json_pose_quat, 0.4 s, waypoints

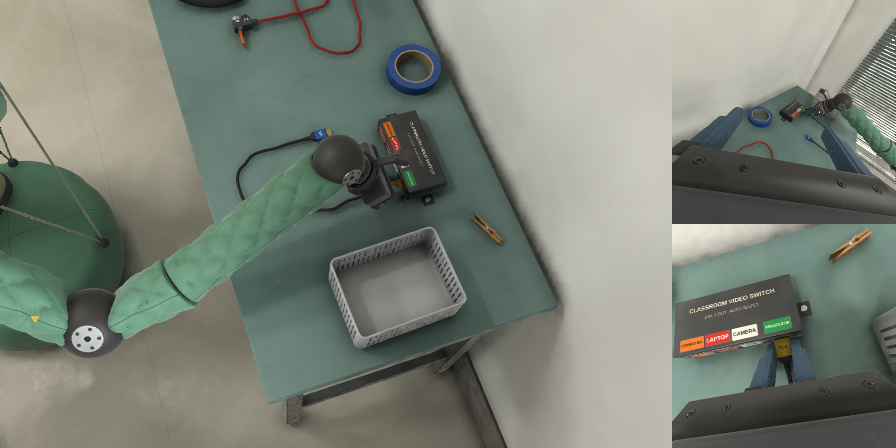R 910 321 820, 42 42 -80, 71 -71 0, 21. L 544 636 1087, 92 -29 -28, -26 -96 13, 110. Camera 1000 -295 1995, -12 38 -92, 90 44 7
{"right": {"position": [0.910, 0.321, 0.820], "rotation": [0.119, -0.877, -0.363, -0.290], "gripper": 0.021}, "left": {"position": [0.544, 0.636, 1.087], "rotation": [0.132, 0.796, -0.068, 0.587], "gripper": 0.110}}

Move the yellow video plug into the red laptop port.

{"right": {"position": [0.907, 0.317, 0.820], "rotation": [0.118, -0.878, -0.363, -0.290], "gripper": 0.000}, "left": {"position": [0.544, 0.637, 1.087], "rotation": [0.132, 0.795, -0.068, 0.588]}}
